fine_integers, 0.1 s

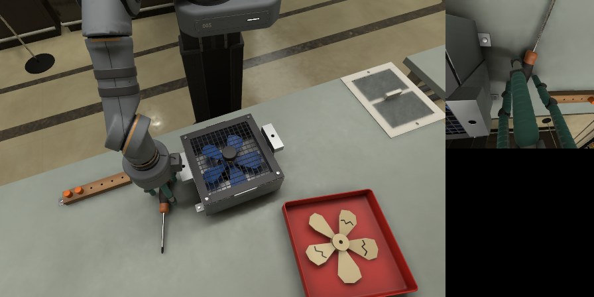R 527 -208 18, 0 0 -100, 83 -55 0, 64. Base. Camera 807 -63 687, -50 4 -86, 15 99 -4
52672,-20826,1816,-27672,-14860,34,6443,0,0,0

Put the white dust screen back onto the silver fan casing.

52672,-20827,2216,-27680,-14863,20,6445,1,6,0
